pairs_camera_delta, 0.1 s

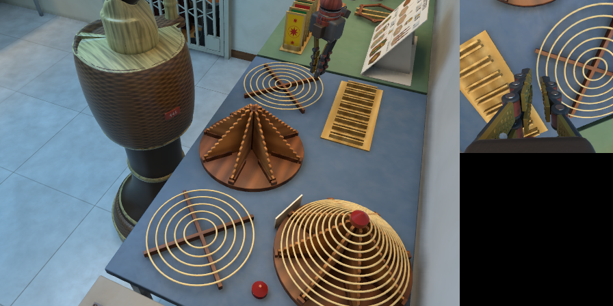R 285 -276 1142, -1 69 73, -66 -55 51, 13. Base. Camera 825, 0 -68 -73

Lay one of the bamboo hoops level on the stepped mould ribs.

position x=+21 y=+12 z=+47 rotation rx=+0.5 ry=-1.4 rz=-2.1 | base forward=+0 left=+0 turn_left=+0.0
